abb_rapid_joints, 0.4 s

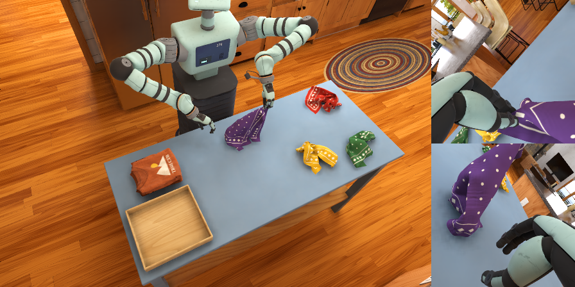R joints 111 79 -127 134 34 -24 82, 403 -169 975, 7 9 -99, 71 69 12, 36, tips 13 15 104, 18 63 105, 4 64 105. L joints 111 60 -89 119 96 -87 113, 478 97 1105, 0 0 -100, -100 2 0, 0, tips 13 -32 106, 18 -43 106, 5 -43 106. Torso joints 276. Base. Camera 1184 -519 2098, -50 26 -82, 42 91 3
T_ROB_R: MoveAbsJ [111.0,79.1,-127.0,134.4,33.5,-23.7,81.9], vmax, fine, tool0;
T_ROB_R: g_MoveTo 35.9;
T_ROB_R: Set_thumb [13.0,15.1,104.1];
T_ROB_R: Set_index [17.7,63.4,105.2];
T_ROB_R: Set_middle [3.5,63.8,105.4];
T_ROB_L: MoveAbsJ [111.1,60.0,-89.0,119.1,96.5,-86.5,112.7], vmax, fine, tool0;
T_ROB_L: g_MoveTo 0.0;
T_ROB_L: Set_thumb [13.2,-32.1,105.7];
T_ROB_L: Set_index [17.9,-42.5,105.6];
T_ROB_L: Set_middle [4.9,-43.1,106.5];
Set_torso [275.8];
Set_base [0.0,0.0,0.0];

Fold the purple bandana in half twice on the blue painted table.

T_ROB_R: MoveAbsJ [111.8,72.4,-124.0,133.7,40.0,-35.9,95.2], vmax, fine, tool0;
T_ROB_R: g_MoveTo 36.2;
T_ROB_R: Set_thumb [13.1,14.8,104.1];
T_ROB_R: Set_index [17.7,63.5,105.2];
T_ROB_R: Set_middle [3.6,63.9,105.4];
T_ROB_L: MoveAbsJ [105.4,66.1,-90.2,122.2,89.7,-83.1,110.5], vmax, fine, tool0;
T_ROB_L: Set_thumb [15.3,-57.6,94.8];
T_ROB_L: Set_index [16.0,-27.1,98.8];
T_ROB_L: Set_middle [4.3,-33.8,101.4];
Set_base [0.0,-0.1,0.0];
